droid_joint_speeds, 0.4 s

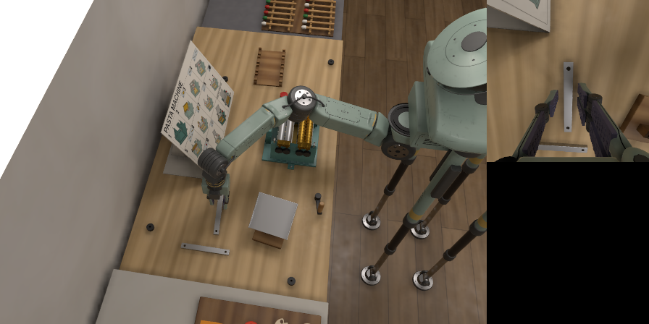R joints 9 106 -94 65 -74 93 142, 803 260 45, 0 0 -100, -100 -7 0, 34. Torso joints 550. Base. Camera 583 918 1387, 10 -52 -85, -99 -16 -2

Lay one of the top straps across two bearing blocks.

[0.02, -0.07, -0.05, 0.06, -0.04, -0.09, 0.03, 0.72, 0.000, 0.000, 0.000, 0.000]
